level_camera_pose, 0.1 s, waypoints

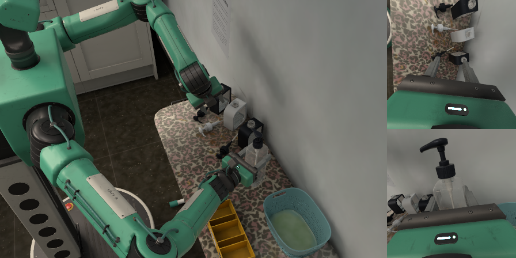R 156 964 808, 74 0 68, 68 1 -74, 56. L 13 906 980, 26 89 37, 86 -39 32, 58. Base. Camera 1882, -4 72 69, 100 6 0
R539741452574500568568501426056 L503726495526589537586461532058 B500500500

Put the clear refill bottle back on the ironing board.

R542748447570500571571500430049 L504737492531585543555447565058
